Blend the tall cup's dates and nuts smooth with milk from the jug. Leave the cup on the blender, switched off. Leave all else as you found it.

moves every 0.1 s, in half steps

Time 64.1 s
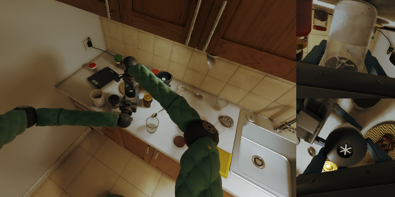C553 R478675390498600493434504575087e550613288 L479688393514515598401500514081e348658328

R501502497512500498500
R500504494512500498500
R500504494510500499500
R500500494
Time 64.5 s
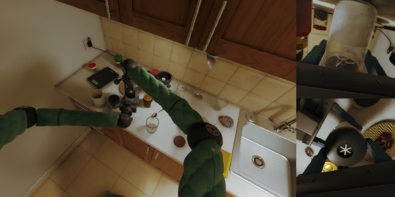C553 R478676389500600500434500575087e553614286 L479688393514514598401500514081e348658327

hold
hold
hold
hold
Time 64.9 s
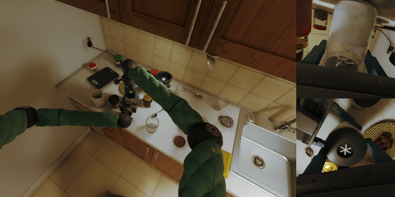C553 R478676389500600500434500575087e553614286 L479688393514514598401500514081e348658327

hold
hold
R501498497502522499500
R501498497502550499500e481522500
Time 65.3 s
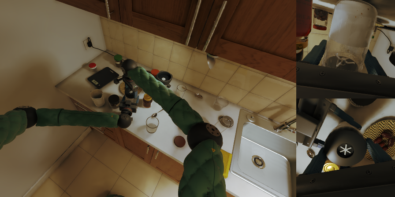C553 R478676389500600500442500582087e553614286 L479688393514514598401500514081e348658327

R501498497503578501500
R501498497501598502500
R501500497501606502500
R501500496500606500500
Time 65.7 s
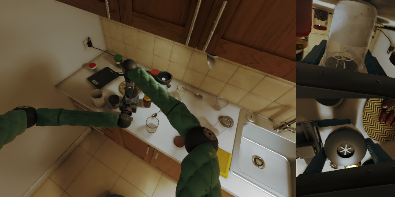C553 R478677389500600500510500600087e551619285 L479688393514514598401500514081e348658327

R501500496500608500500e473536494
R501500496501608502500
R501500496501608502500
R501500496501610502500e470534498
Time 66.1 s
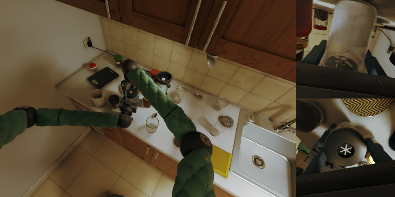C553 R478677389500600500578500562087e549626283 L479688393514514598401500514081e348658327

R499500496500610500500
R499500496501608502500e465538495
R501500496501610502500
R501500496501608502500
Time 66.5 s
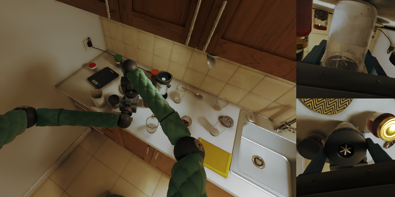C553 R478677389500600500599500488087e544634281 L479688393514514598401500514081e348658327

R501500497501600502500
R499500496501590502500
R499500496501580502500e482506504
R499500496501568502500
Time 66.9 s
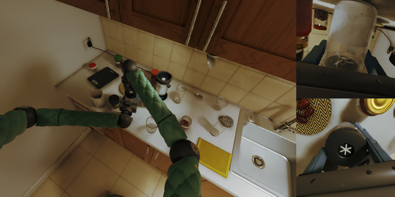C553 R478677389500600500572500431087e540638279 L479688393514514598401500514081e348658327

R501500497501560502500
R499500496501550502500e489498506
R499500498501542502500e501484508
R501500497501538502500
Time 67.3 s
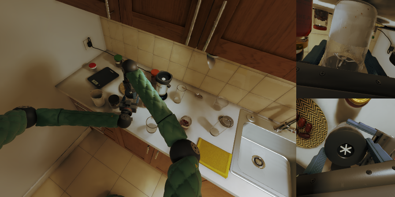C553 R479677389500600500543500410087e541638280 L479688393514514598401500514081e348658327

R501500496503534501500
R499500496503532501500
R499500498501528502500
R499500498501524502500
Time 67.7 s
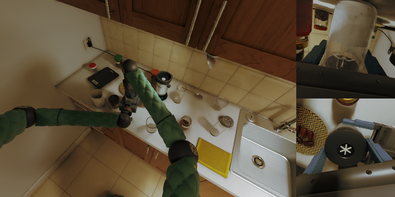C553 R478677389500600500524500403087e539639279 L479688393515514598401500515081e347658327

R501500496503520501500
R501500496503514501500
R501500497501510502500e494494506
R499500498501510502500
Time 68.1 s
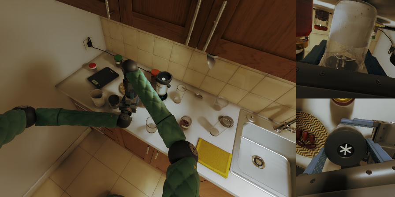C553 R479677389500600500516500401087e539640279 L479688393515514598401500516081e347658328

R499500496503510501500
R499500496503508501500e494494506
R501500497501510502500
R501500497501510502500
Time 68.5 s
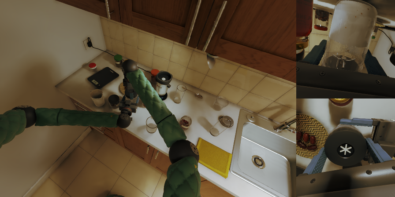C553 R479677389500600500512500401087e540639279 L479688393515514598401500516081e347657328

R499500496503510501500e494494506
R499500496503510501500
R499500498501508502500
R499500498501510502500
